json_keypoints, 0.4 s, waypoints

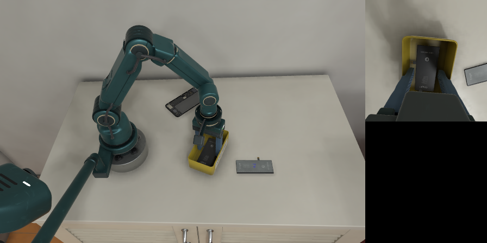R 267 -6 27, 0 0 -100, 92 -39 0, 48. Camera 267 -475 732, -9 63 -77, 100 5 -8
{"arm": {"points": [267.1, -5.5, 147.0, 235.7, 7.5, 26.9, 298.2, -19.1, 27.0]}}

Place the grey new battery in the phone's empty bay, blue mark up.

{"arm": {"points": [269.8, -7.3, 199.2, 238.8, 6.3, 79.2, 300.9, -21.4, 79.3]}}
